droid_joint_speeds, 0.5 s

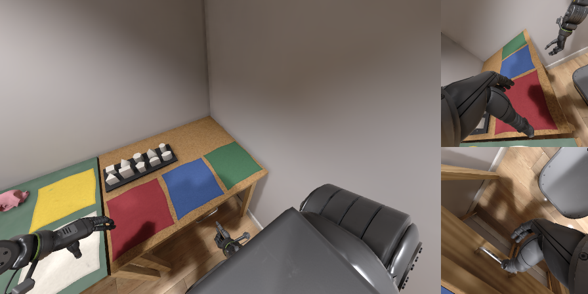R joints -27 17 -33 89 -57 -32 -102, 303 -153 709, 99 0 -14, -14 0 -99, 46, tips 12 10 105, 20 69 105, 5 69 106, -9 34 55, -18 34 49. L joints 16 57 -26 114 80 -67 -39, 422 222 962, 0 0 -100, -34 94 0, 81, tips 13 10 103, 18 -89 104, 3 -90 105, -11 -90 102, -24 -88 86. Torso joints 825. Base. Camera 118 -43 1496, 58 -38 -72, -55 -84 0

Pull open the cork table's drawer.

[0.00, 0.00, 0.00, 0.00, 0.00, 0.00, 0.00, 0.00, 0.002, -0.039, -0.003, -0.004, 0.037, -0.002, -0.004, 0.041, 0.001, -0.005, 0.100, 0.096, -0.013, 0.103, 0.077, 0.00, 0.00, 0.00, 0.00, 0.00, 0.00, 0.00, 0.00, 0.000, 0.000, 0.000, 0.000, 0.000, 0.000, 0.000, 0.000, 0.000, 0.000, 0.000, 0.000, 0.000, 0.000, 0.000, 0.000, 0.000, 0.000, 0.000]
